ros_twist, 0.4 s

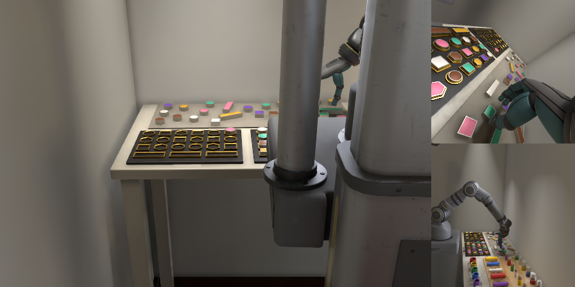R 467 30 49, 0 0 -100, 5 100 0, 32, tips 12 17 105, 18 62 105, 3 62 105. Base. Camera -618 224 430, 91 7 -42, 7 -100 -2

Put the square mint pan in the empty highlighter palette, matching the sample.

twist: {linear: {x: -0.002, y: 0.003, z: -0.046}, angular: {x: 0.00, y: 0.00, z: 0.02}}
gripper: {position: 0.032}
thumb: {thumb_x: 0.000, thumb_y: 0.000, thumb_z: 0.000}
index: {index_x: 0.000, index_y: 0.000, index_z: 0.000}
middle: {middle_x: 0.000, middle_y: 0.000, middle_z: 0.000}
cmd_vel: {linear: {x: 0.000, y: 0.000}, angular: {z: 0.000}}
